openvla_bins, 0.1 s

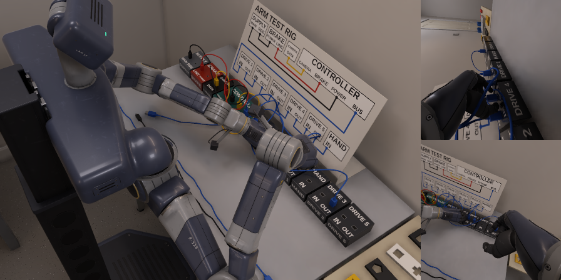R 177 47 1039, -19 41 89, 84 -40 36, 15, tips 15 26 125, 15 68 125, 6 43 74, -10 41 66, -22 39 60. L 214 23 1400, 67 18 72, -55 -54 64, 15, tips 15 -25 124, 15 -68 125, 6 -43 74, -10 -40 66, -21 -39 59. Base. Camera 1117, 0 -67 -74

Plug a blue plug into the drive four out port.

128 128 128 128 128 128 39 128 128 128 128 128 128 128 128 128 128 128 128 128 128 128 124 126 123 128 128 128 38 128 128 128 128 128 128 128 128 128 128 128 128 128 128 128 128 128 128
